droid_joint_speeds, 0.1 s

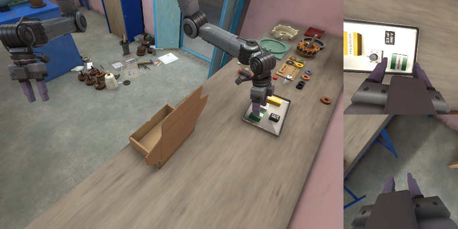R joints -3 -5 -1 113 -7 -82 -4, 501 -190 950, 46 10 -88, 20 -98 0, 36. L joints 4 19 47 76 -23 -71 30, 375 688 847, 20 28 -94, 82 -57 0, 71. Torso joints 534. Base. Camera 917 328 1409, -64 -3 -77, -8 100 2

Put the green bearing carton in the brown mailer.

[0.01, 0.00, -0.01, -0.01, 0.00, 0.00, 0.01, 0.61, 0.00, 0.08, -0.17, -0.38, 0.16, 0.34, -0.02, 0.28, 0.000, 0.000, 0.000, 0.00]
